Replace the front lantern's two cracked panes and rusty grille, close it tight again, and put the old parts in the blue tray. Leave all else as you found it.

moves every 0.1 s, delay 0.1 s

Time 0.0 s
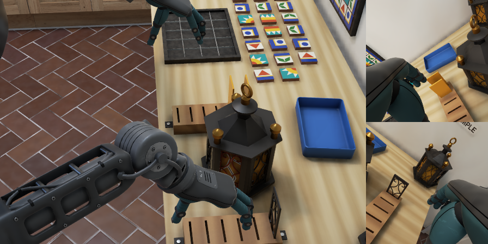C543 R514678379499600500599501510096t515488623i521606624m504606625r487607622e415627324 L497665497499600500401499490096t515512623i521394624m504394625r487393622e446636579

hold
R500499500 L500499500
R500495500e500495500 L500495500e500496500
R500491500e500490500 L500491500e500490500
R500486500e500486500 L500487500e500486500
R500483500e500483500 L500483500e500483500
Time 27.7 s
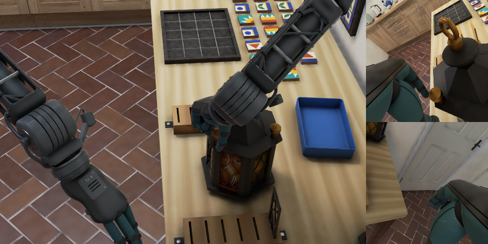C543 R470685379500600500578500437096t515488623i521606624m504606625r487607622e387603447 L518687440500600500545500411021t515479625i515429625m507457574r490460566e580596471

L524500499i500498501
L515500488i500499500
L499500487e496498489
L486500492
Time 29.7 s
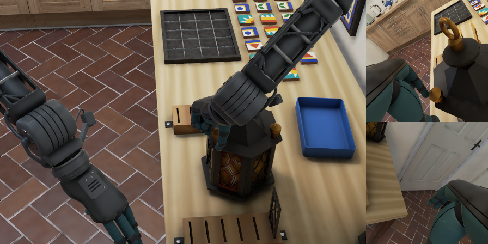C543 R470685379500600500578500437096t515488623i521606624m504606625r487607622e387603447 L518687440500600500545500411021t515479625i515429625m507457574r490460566e580596470

L525500499
L515500487i500499500
L498500487
L485500493
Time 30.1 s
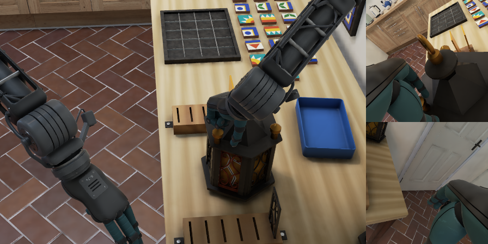C543 R470685379500600500578500437096t515488623i521606624m504606625r487607622e387603447 L527687440500600500545500411022t515479625i515426626m507457574r490460566e584594473

L478500490
L476499485i498504500
L483499496i499509499
L494500515i500506499
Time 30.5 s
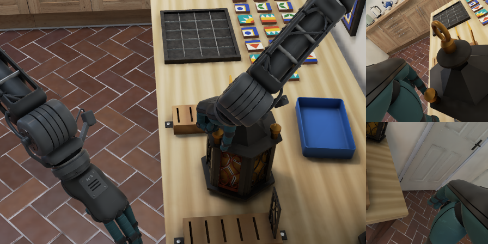C543 R469685379500600500578500437096t515488623i521606624m504606625r487607622e387603447 L519687436500600500545500411022t515479625i514426626m507457574r490460566e579596469

L509501522i500501500
L523500514i500499500
L525500499e511491504
L515500487e502494493
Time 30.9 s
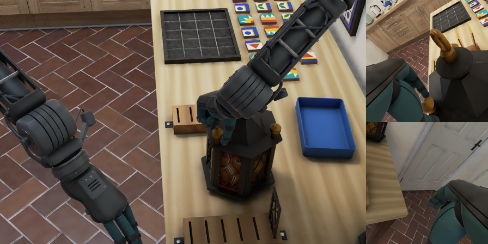C543 R470685379500600500578500437096t515488623i521606624m504606625r487607622e387603447 L523687443500600500545500411021t515479625i515428625m507457574r490460566e584595474

L498499486
L485500493
L478500490
L476499485i498504500
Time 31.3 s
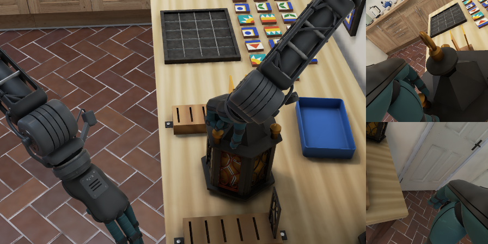C543 R470685380500600500578500437096t515488623i521606624m504606625r487607622e387603447 L525687440501600501545500411023t515479625i516425626m507457574r490460566e583594472

L483499496i499509499
L494500515i500506499
L509501522i500501500
L523500514i500499500
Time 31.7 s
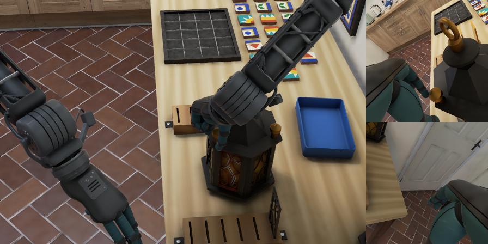C543 R470685379500600500578500437096t515488623i521606624m504606625r487607622e387603447 L518687441500600500545500411021t515479625i515429625m507457574r490460566e582596472

L525499499
L515500488
L498500487
L485500492
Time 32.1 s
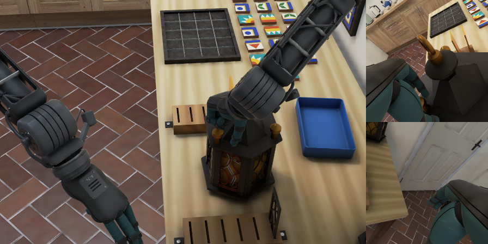C543 R470685379500600500578500437096t515488623i521606624m504606625r487607622e387603447 L527687440500600500545500411022t515479625i515426625m507457574r490460566e584594473

L479500489
L476499485e487503484
L483499496i499509500
L494500514i500506500
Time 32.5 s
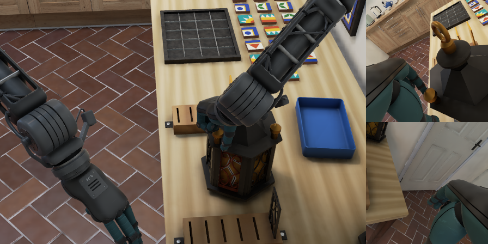C543 R469685379500600500578500437096t515488623i521606624m504606625r487607622e387603447 L520687437500600500545500411023t515479625i515424625m507457574r490460566e580595469

L509501522i500501500
L523500514
L525499499i500499500
L515500488
